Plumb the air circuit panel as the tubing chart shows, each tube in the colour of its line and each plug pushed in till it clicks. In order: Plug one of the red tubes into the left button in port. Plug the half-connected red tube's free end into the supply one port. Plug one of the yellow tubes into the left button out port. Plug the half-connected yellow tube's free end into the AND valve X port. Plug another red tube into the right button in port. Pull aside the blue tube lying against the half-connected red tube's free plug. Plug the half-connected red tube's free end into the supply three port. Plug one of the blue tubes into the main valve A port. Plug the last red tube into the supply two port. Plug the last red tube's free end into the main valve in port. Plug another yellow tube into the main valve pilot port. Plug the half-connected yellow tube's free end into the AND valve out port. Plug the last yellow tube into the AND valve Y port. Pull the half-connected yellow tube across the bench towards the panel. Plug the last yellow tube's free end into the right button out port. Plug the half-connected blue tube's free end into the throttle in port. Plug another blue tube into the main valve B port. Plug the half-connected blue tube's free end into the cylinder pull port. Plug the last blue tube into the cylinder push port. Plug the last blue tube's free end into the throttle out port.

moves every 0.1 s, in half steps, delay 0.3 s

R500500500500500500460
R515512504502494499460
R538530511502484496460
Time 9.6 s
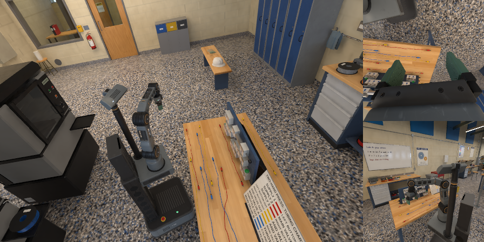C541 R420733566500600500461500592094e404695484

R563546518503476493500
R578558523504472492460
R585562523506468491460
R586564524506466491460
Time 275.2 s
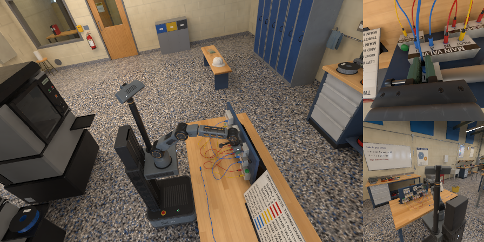C541 R566776454521598502490500599012e473724470

R497500499
hold
R497500499
hold
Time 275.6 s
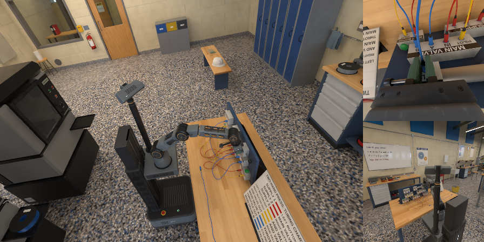C541 R567776455521598502490500599012e473725470

hold
R498500501501500502514
R500500500501500502508
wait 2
R500500500
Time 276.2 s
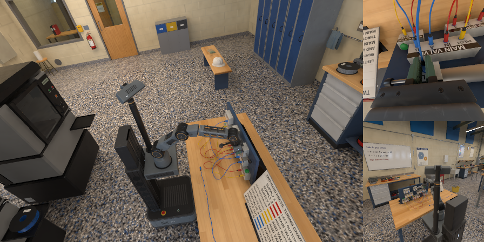C541 R567776455521598503490499600012e473724470

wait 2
R497496499
R483478499500496500500
R464462500500492500500
R445476503499480498500
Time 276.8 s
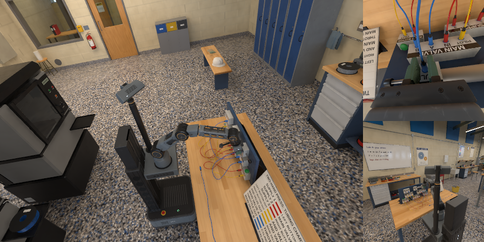C541 R567776455521598503490499600020e473724470

R432506507500468500500
R427524510501464502500
R427526510500464500500
R427526510500464500500
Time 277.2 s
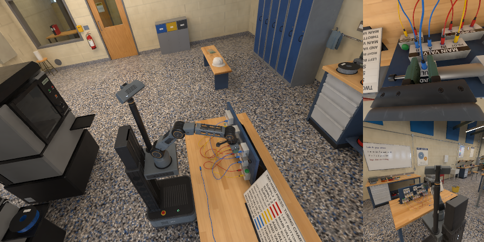C541 R558771455522598505479500598020e463715471

R429526509498464501500
R430528511499462503500
R432530509501462502500
R435532510500464500500
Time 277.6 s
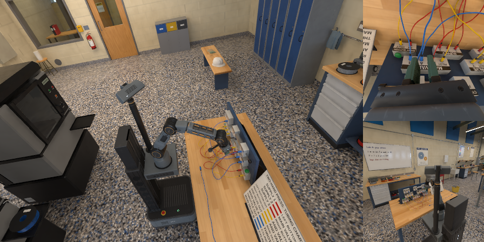C541 R544776457520598510456500590020e454708472

R436536509500464500500
R440538511501464502500
R445542511501464502500
R447546511500464500500
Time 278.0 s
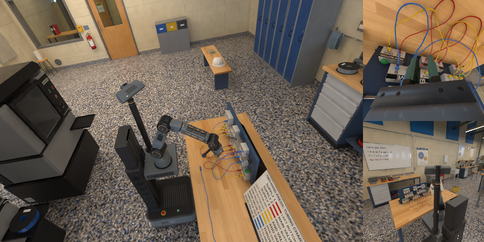C541 R527784459516598515431500572020e443703474

R449548510498464501500
R452550511498462501500
R456554510500462500500
R459556511500464500500
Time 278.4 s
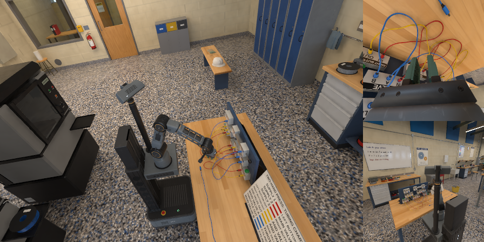C541 R515793462511598519414500551020e439702475

R460558512500464500500
R460560512500464500500
R460558512500464500500
R463552510500468500500
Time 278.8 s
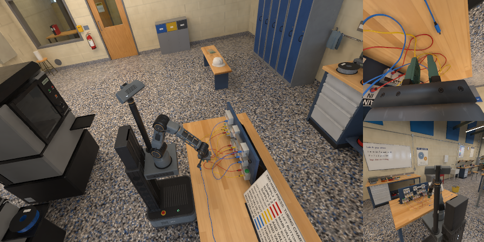C541 R505805464505598521403500525020e441703474

R468544509500472500500
R476534507498478501500
R485522503498486501500
R493510500500494500500
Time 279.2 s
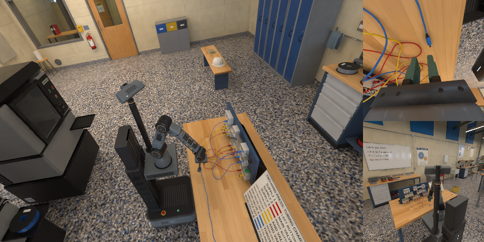C541 R497817467500598522400500499020e445704473

R497502499
hold
hold
hold
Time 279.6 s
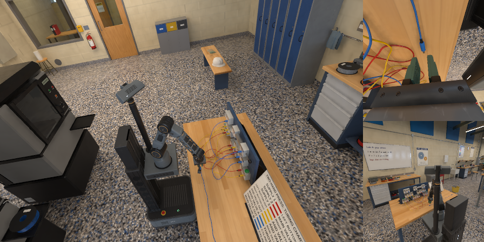C541 R494821467498598521400500490020e446705472

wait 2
R501528490500502500500
R502554482
R503560483501502502500
R502550492500502500500
R499536496
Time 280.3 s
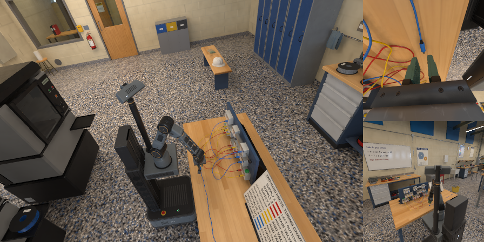C541 R494823467498598521400500491020e448706472

R499522498
R500510500
R500506500500500500480
hold
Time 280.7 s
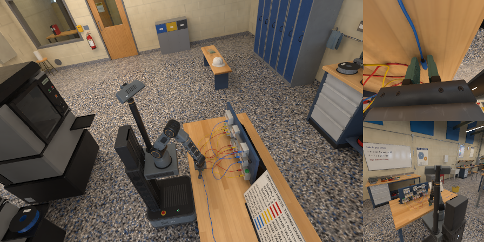C541 R494834464498598522400499492020e457711467

hold
hold
hold
hold
hold
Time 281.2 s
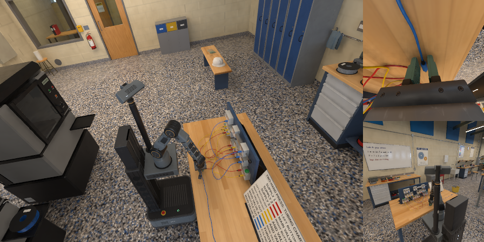C541 R494835464498598521400500492015e457712467

hold
R503476505501504502500
R511446509501510502500
R527436518500520500500
R541444525500532500500
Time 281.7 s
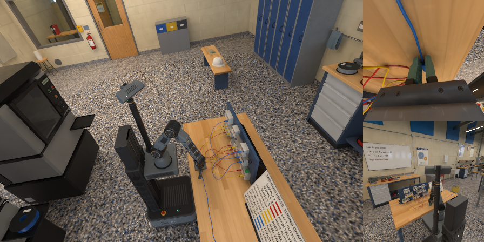C541 R494835464498598521400500492012e457712467

R549452530500538500500
R547454531500538500500
R549452530502538499500
R549454530502538499500
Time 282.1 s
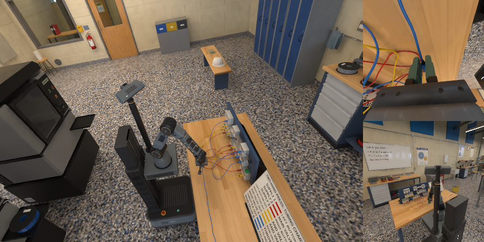C541 R501822468502598521401499511012e449706473

R549454530500536500500
R549454530500536500500
R549454530500538500500
R547454531500538500500
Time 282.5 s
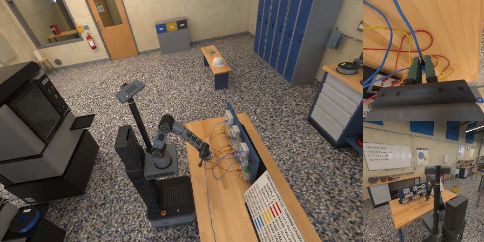C541 R512812475508598520408500539012e447705477

R549452530502538499500
R549452530502538499500
R548454528500538500500
R546456529500538500500
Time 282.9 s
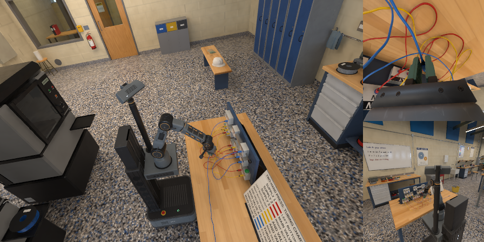C541 R521803481512598517420500560012e447704479

R549454530500538500500
R549454530500538500500
R549454530500538500500
R546454529502538499500
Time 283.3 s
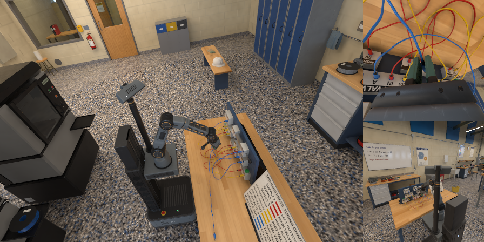C541 R532793487517598513440500580012e448705482

R546454529502538499500
R545456528500536500500
R547466524500530500500
R547478519500524500500
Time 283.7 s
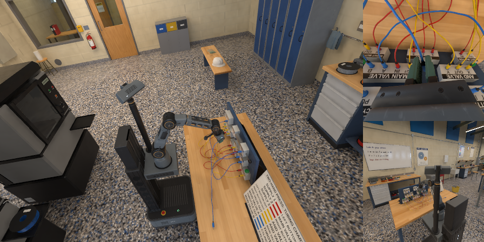C541 R543782494520598507469499595012e453708485

R542492513500514500500
R533504507
R518506502
hold
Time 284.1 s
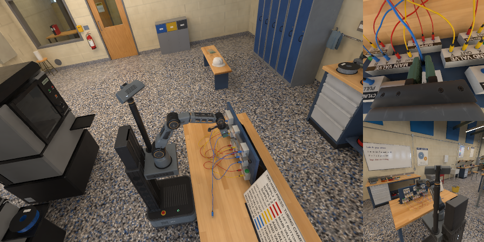C541 R553775499521598503489500599012e461713488

hold
hold
hold
hold
